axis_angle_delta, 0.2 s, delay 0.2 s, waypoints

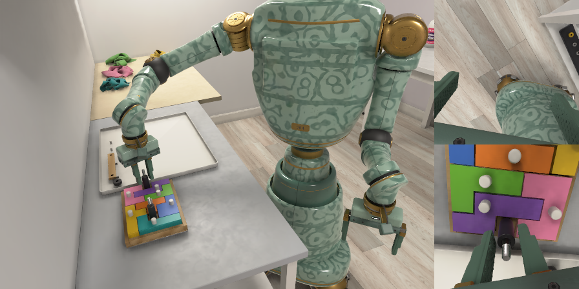R 523 -373 834, 0 0 -100, 90 -43 0, 28. L 401 254 709, 0 0 -100, 0 -100 0, 110. Base. Camera 1073 196 1373, -75 -42 -51, -45 89 -7

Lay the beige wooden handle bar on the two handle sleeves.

right position: 0.0 0.0 1.1
left position: 0.0 0.0 0.0
base: 0.0 0.0 0.0
